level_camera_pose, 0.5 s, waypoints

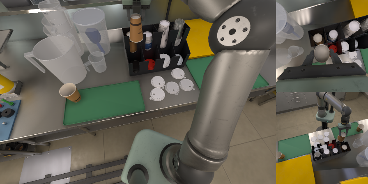R -10 310 592, -4 92 39, 100 2 5, 53. Base. Head 20 60. Camera 672, 0 87 50, 100 0 0
R497577398496592539600502505053 B500500500 E500500

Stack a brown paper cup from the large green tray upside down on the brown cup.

R490577420490587549598500520052
